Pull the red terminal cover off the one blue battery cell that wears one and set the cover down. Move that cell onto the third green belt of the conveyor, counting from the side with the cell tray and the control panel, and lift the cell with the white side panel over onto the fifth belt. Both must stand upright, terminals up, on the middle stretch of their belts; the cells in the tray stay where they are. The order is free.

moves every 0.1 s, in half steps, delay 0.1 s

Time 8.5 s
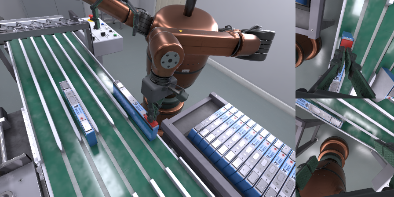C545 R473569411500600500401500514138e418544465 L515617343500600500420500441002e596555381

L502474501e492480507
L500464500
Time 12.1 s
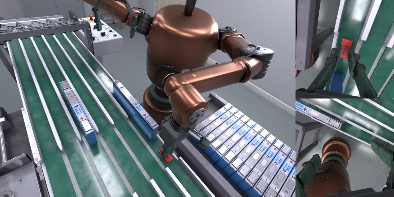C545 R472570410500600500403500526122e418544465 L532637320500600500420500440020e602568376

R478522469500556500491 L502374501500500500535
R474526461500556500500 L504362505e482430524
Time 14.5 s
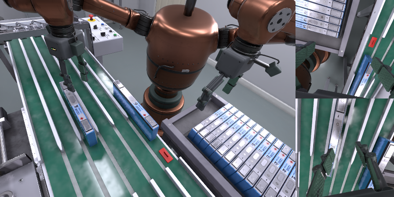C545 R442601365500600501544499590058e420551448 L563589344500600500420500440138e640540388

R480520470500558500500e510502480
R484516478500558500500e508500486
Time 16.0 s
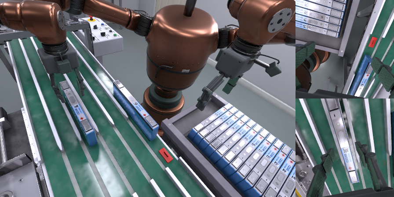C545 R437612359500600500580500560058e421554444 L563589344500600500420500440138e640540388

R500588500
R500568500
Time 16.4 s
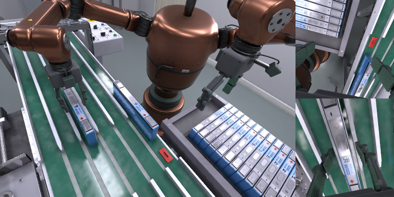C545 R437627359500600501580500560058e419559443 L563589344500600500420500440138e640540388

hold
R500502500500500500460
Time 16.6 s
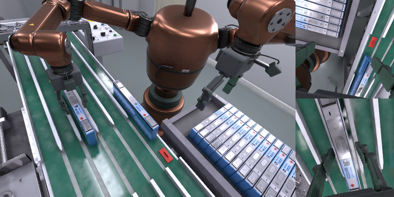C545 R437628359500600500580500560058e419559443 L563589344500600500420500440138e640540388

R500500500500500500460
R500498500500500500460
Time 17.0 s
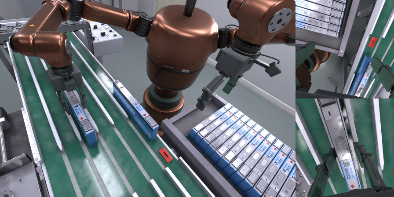C545 R437629359500600500580500560044e419559443 L563589344500600500420500440138e640540388

R502498501500500500464
hold
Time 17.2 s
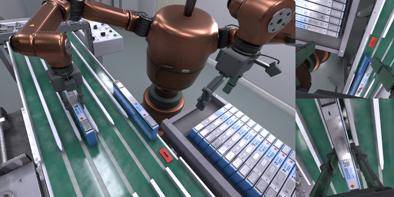C545 R437629359500600500580500560032e419559443 L563589344500600500420500440138e640540388

hold
hold
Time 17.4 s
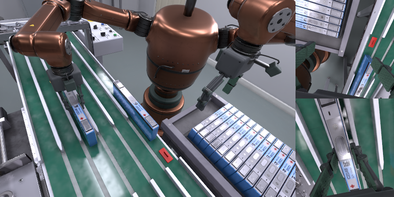C545 R437629359500600500580500560032e419559443 L563589344500600500420500440138e640540388

hold
hold
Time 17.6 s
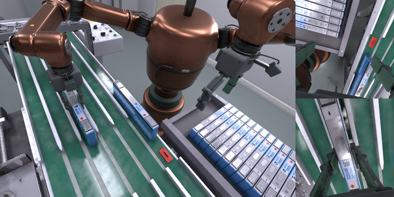C545 R437629359500600500580500560032e419559443 L563589344500600500420500440138e640540388

R500486503
R500472503
R500450500
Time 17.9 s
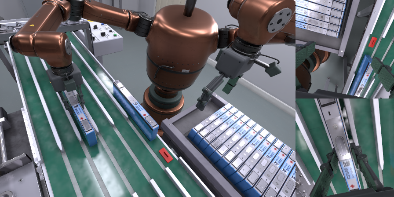C545 R437629359500600500580500560032e419559443 L563589344500600500420500440138e640540388

R502428501e510472500
R503414500
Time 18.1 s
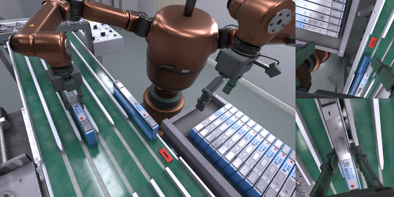C545 R437628359500600501580499560032e419559444 L563590344500600500420500440138e640540388

R507420500 L505498504
R504430501
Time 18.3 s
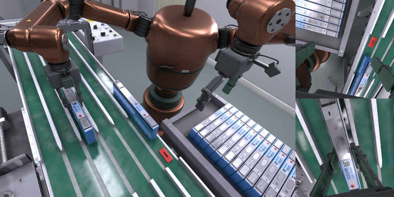C545 R437623359500600501580499560032e420557443 L563589344500600500420500440138e640540388

hold
hold
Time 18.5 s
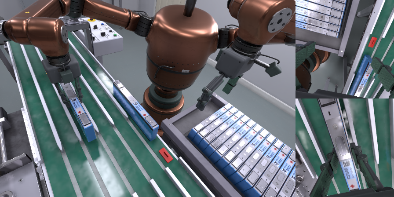C545 R437619359500600501580500560032e421555444 L563589344500600500420500440138e640540388

hold
hold
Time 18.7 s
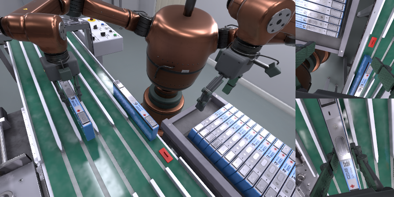C545 R437617359500600501580499560032e421555444 L563590344500600500420500440138e640540388

R503482502
hold
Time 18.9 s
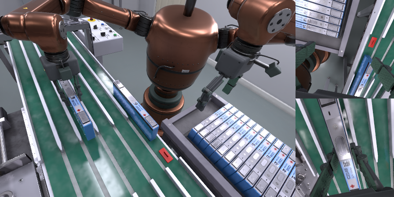C545 R437617359500600501580500560032e421555444 L563590344500600500420500440138e640540388

hold
R505482504
R505480504
R505480504
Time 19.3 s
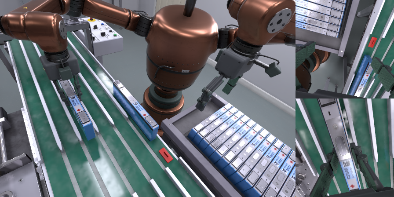C545 R437616359500600501580500560032e421555444 L563589344500600500420500440138e640540388

R505480504
hold
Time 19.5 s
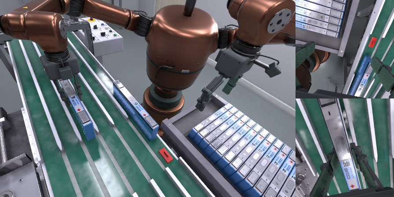C545 R437616359500600501580500560032e421555444 L563590344500600500420500440138e640540388

hold
hold
R498484493
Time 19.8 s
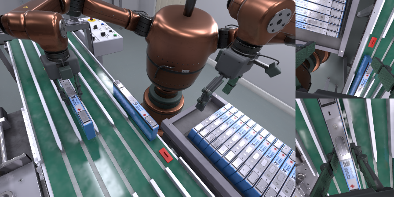C545 R437616359500600501580500560032e421555444 L563590344500600500420500440138e640540388

R493484482
R483484462
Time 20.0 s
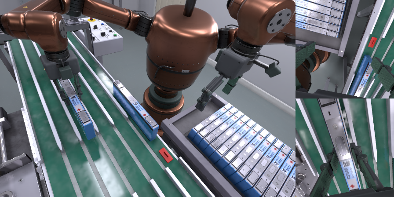C545 R437616358500600501580500560032e421555444 L563590344500600500420500440138e640540388

R475484444
R464488421
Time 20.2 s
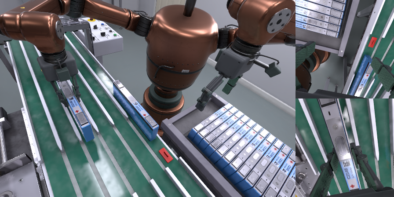C545 R435616354500600501580499560032e423555440 L563590344500600500420500440138e640540388

R463496410
R475518416
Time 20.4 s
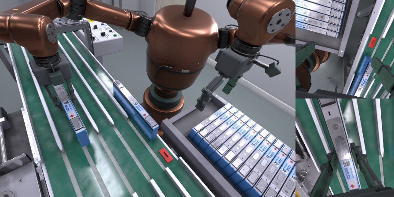C545 R432616348501600501580499560032e426557434 L563590344500600500420500440138e640540388

R492538434
R504548458
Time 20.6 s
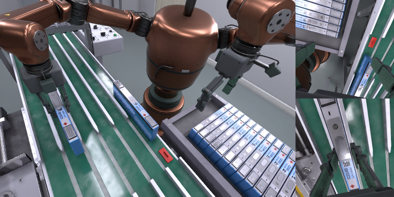C545 R430618343501600501580499560032e428558430 L563590344500600500420500440138e640540388

R508544479
R506532492
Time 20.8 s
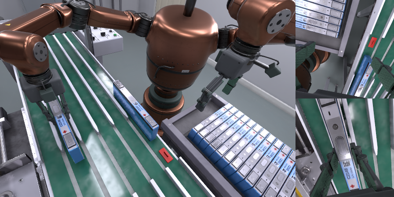C545 R431623339500600501580499560032e430561426 L563590344500600500420500440138e640540388

R504530501500500500516
R503516502
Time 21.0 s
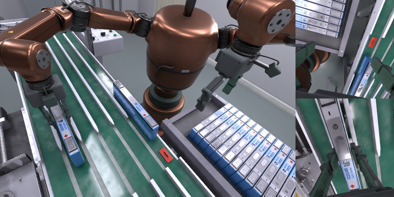C545 R431627338500600500580500560034e430563425 L563590344500600500420500440138e640540388

hold
hold
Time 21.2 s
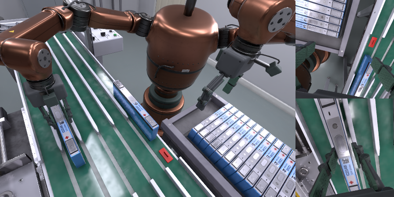C545 R432626339500600500580500560043e430563425 L563589344500600500420500440138e640540388

R497512500500500500500
R500502503
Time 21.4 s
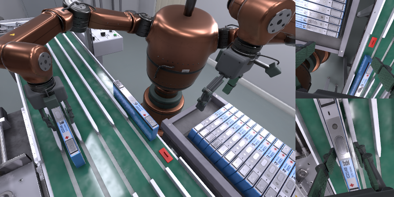C545 R431628338500600501580499560048e430564425 L563590344500600500420500440138e640540388

hold
hold
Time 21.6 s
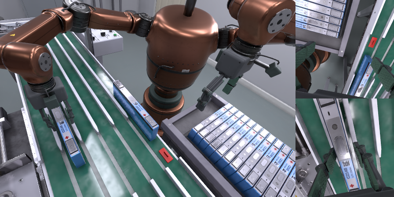C545 R431628339500600500580500560048e430564425 L563589344500600500420500440138e640540388

hold
hold
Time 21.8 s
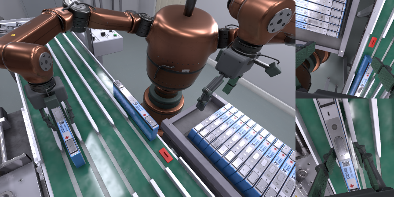C545 R431629339500600500580500560048e430564426 L563590344500600500420500440138e640540388

hold
hold
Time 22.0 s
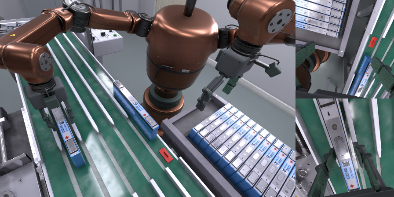C545 R431628339500600500580500560048e430564426 L563590344500600500420500440138e640540388

hold
R498500499
R498500499
R498502499
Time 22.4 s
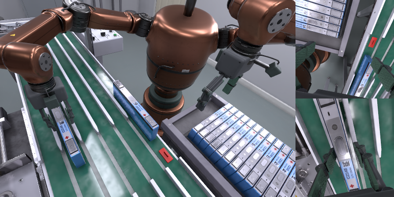C545 R431628339500600500580500560048e430564426 L563589344500600500420500440138e640540388

hold
hold
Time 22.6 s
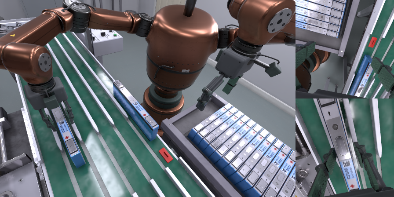C545 R431629338500600500580500560048e430564425 L563589344500600500420500440138e640540388

hold
R500484500
R500466500
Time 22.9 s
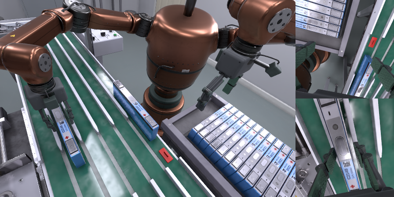C545 R431629338500600500580500560048e430564425 L563589344500600500420500440138e640540388

R500436500
R503410502
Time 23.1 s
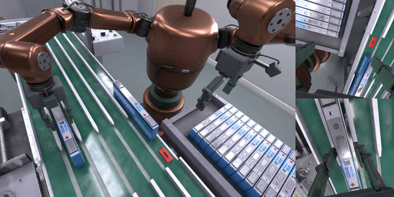C545 R431625338500600500580500560048e430563425 L563589344500600500420500440138e640540388

R512388507e521448498
R529378514
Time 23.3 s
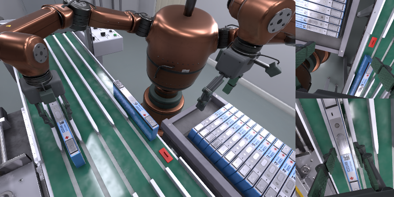C545 R431620338500600500580500560048e431562425 L563589344500600500420500440138e640540388

R560400530
R592430544
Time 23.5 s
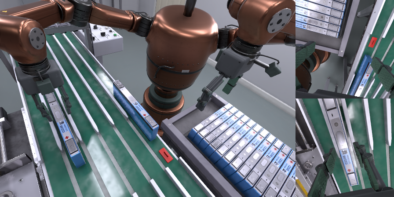C545 R433611339500600500580500560048e432557425 L563590344500600500420500440138e640540388

R616464555
R629484562502500501504
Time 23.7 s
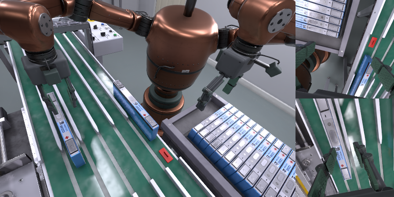C545 R442605343500600500580500560048e432552429 L563589344500600500420500440138e640540388

R635494564
R639498565501500498507
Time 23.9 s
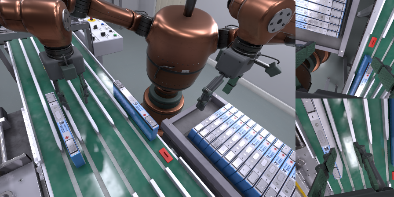C545 R452605348499600500580501560051e431550431 L563589344500600500420500440138e640541388

R638502566
R639502565e505480506
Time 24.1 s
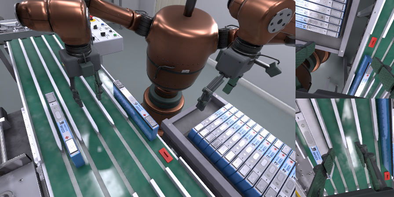C545 R459605351499600500580501560055e430550432 L563589344500600500420500440138e640541388

R638502566
R638502566501500498503
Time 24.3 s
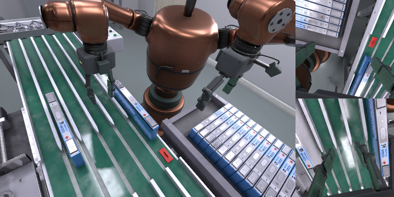C545 R472605357499600499580501560055e431548433 L563589344500600500420500440138e640540388

R630504563
R620502557
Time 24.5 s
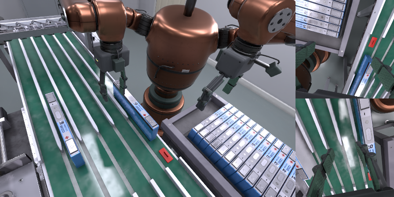C545 R480605361499600499580501560058e431547433 L563589344500600500420500440138e640540388

R596502545
R572500534
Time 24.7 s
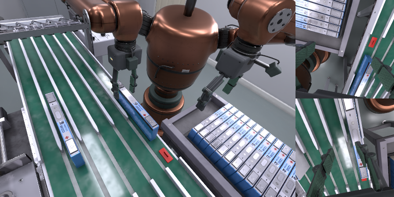C545 R490605366499600499580501560058e434545431 L563589344500600500420500440138e640540388

R544500521
hold
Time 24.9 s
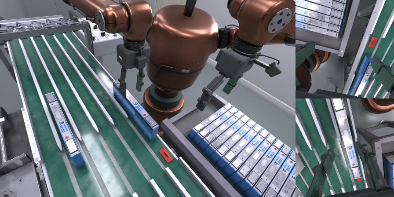C545 R494605367499600499580501560058e434545431 L563589344500600500420500440138e640540388

hold
hold
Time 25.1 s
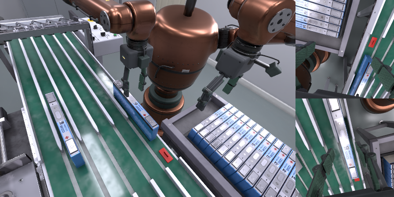C545 R496605368500600500580500560058e435545430 L563589344500600500420500440138e640540388

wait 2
R500512500
R502528501
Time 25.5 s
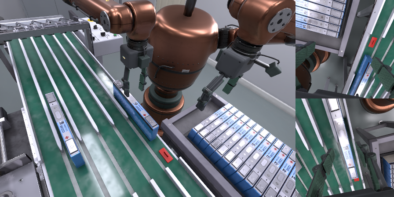C545 R496605368500600500580500560058e435545430 L563589344500600500420500440138e640540388

R500556503e496514495
R502578501e493522492
